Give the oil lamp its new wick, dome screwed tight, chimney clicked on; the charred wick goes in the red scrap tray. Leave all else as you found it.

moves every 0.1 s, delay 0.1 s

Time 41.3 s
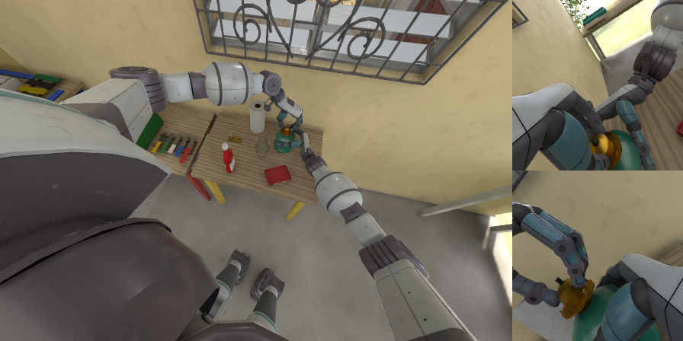C564 R540687398419526552554500584100t521491653i530612655m506610655e590633245 L538668397499600500400499500029t520469653i533419654m509420653e415584356

L501500498500465499500e485536476
L502500498500464499500e493544472
Rt502534504i499469498m500485498 L502500499501462500500e499542473
L501500499501460500500
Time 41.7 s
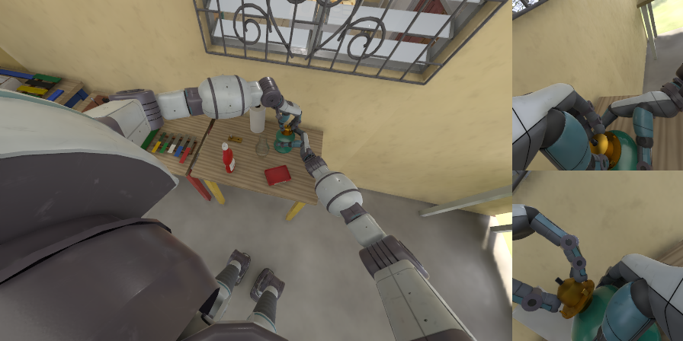C564 R540687398419527552554500584100t521491653i530612655m506610655e590633244 L538668397500600499412499453029t519469653i533419654m509419653e409596348

L501500499501457500500
L501500499501452500500
L502500499501447500500
L502499499501443501500e548536484
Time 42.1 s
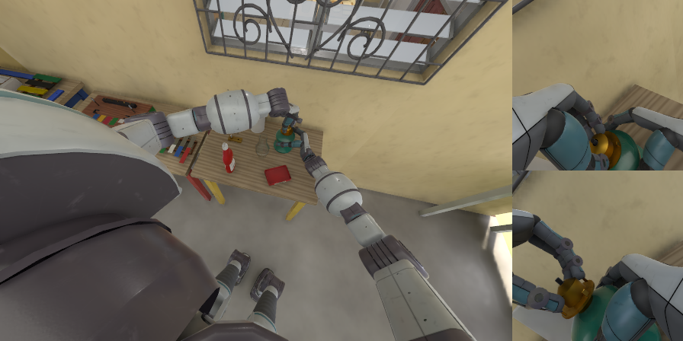C564 R540687398419526552554500584099t521491653i529612655m506609655e590633244 L538668397501600499455499411029t519468653i533418654m509419653e413610340

L502499500501442501500
L502499500500442502500
L502499500500442502500e570522487
L501499499500454502500
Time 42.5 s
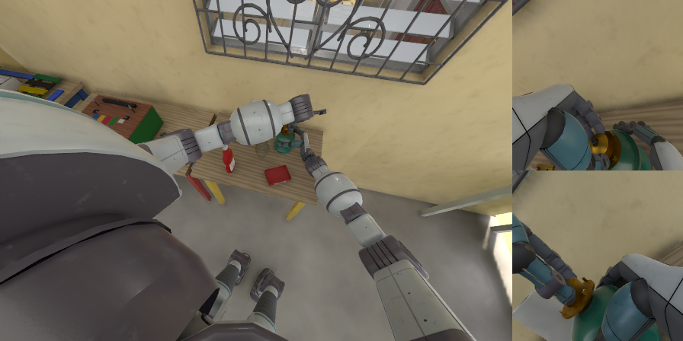C564 R540687398419526552554500584099t521491653i529612655m506610655e589633244 L537668397502600499532498405029t520468653i533418654m509418653e433623333

L501499499501473502500
L500500500501487502500
L500500500500492501500
L500499500500493501500
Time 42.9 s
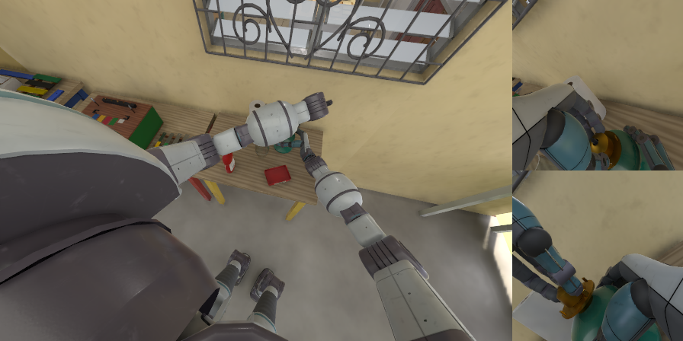C564 R540687398419526552554500584099t521491653i529612655m506609655e589633244 L537668396501600500564500423029t521467653i533417654m509418654e449627330

L501500501500494500500
L501500501500494500500e506497503
L501500500500493500500t503486497i499507499m500507498e504492508
L500500500500493500500e503489511
